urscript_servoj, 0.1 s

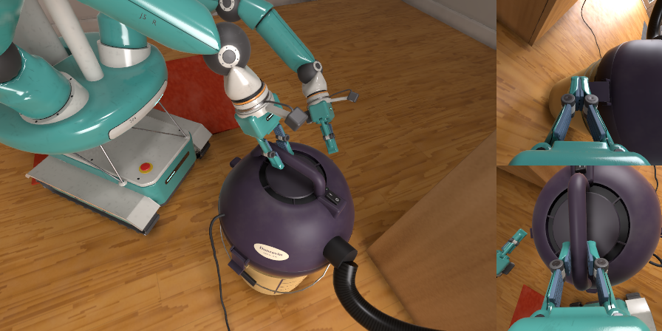R joints -12 47 81 -39 33 56, 673 -103 537, 46 6 -89, -29 -93 -21, 21. L joints 10 80 44 56 35 -60, 774 110 389, 57 -61 -56, -24 -77 59, 0. Torso joints 141. Camera 739 -441 938, -23 57 -79, 92 40 1
servoj([-0.2057, 0.8273, 1.4101, -0.6761, 0.5742, 0.9857]) # right
rq_move(200) # right
servoj([0.1680, 1.4040, 0.7727, 0.9710, 0.6029, -1.0420]) # left
rq_move(255) # left
set_torso([0.141])

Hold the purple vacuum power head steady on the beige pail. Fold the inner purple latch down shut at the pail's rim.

servoj([-0.2066, 0.8263, 1.4107, -0.6777, 0.5765, 0.9847]) # right
rq_move(255) # right
servoj([0.1647, 1.4146, 0.7715, 0.9818, 0.5956, -1.0525]) # left
